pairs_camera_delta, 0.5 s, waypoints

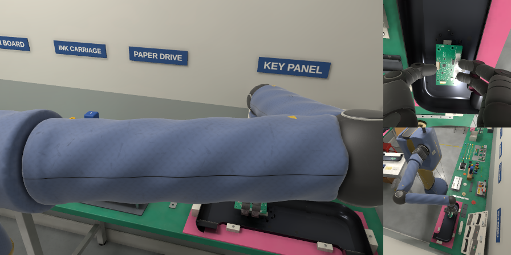R 189 249 936, -2 90 45, -24 43 -87, 42, tips 0 -33 159, 15 32 160, -15 32 160. Base. Camera 680, 2 -89 -45

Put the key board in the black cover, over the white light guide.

position x=+5 y=+3 z=+0 rotation rx=+0.5 ry=+0.3 rz=-0.4 grip=-15 thumb thumb_x=+0 thumb_y=+5 thumb_z=-2 index index_x=+0 index_y=-3 index_z=-2 middle middle_x=+0 middle_y=-4 middle_z=-1 | base forward=+0 left=+0 turn_left=+0.0
